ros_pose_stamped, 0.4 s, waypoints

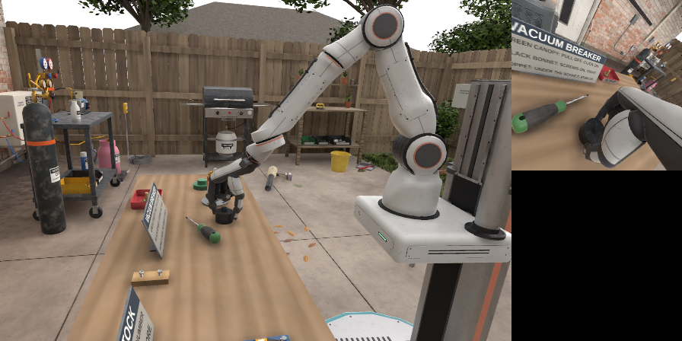R 613 -123 33, 0 1 -100, 84 -54 -1, 32, tips 21 30 177, 21 106 178, 9 62 105, -14 57 94, -30 55 85. Camera 614 845 460, -10 -95 -28, -100 9 4
pose: {position: {x: 0.6129, y: -0.1228, z: 0.0332}, orientation: {x: -0.878, y: -0.478, z: -0.001, w: 0.003}}
gripper: {position: 0.0323}
thumb: {thumb_x: 0.0212, thumb_y: 0.0301, thumb_z: 0.1770}
index: {index_x: 0.0214, index_y: 0.1056, index_z: 0.1783}
middle: {middle_x: 0.0086, middle_y: 0.0618, middle_z: 0.1052}
ring: {ring_x: -0.0138, ring_y: 0.0567, ring_z: 0.0937}
little: {little_x: -0.0301, little_y: 0.0552, little_z: 0.0847}

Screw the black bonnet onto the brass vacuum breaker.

pose: {position: {x: 0.6130, y: -0.1228, z: 0.0331}, orientation: {x: -0.878, y: -0.478, z: -0.002, w: 0.003}}
gripper: {position: 0.0147}
thumb: {thumb_x: 0.0250, thumb_y: 0.0716, thumb_z: 0.1638}
index: {index_x: 0.0264, index_y: 0.0657, index_z: 0.1662}
middle: {middle_x: 0.0087, middle_y: 0.0618, middle_z: 0.1007}
ring: {ring_x: -0.0137, ring_y: 0.0572, ring_z: 0.0902}
little: {little_x: -0.0296, little_y: 0.0557, little_z: 0.0812}
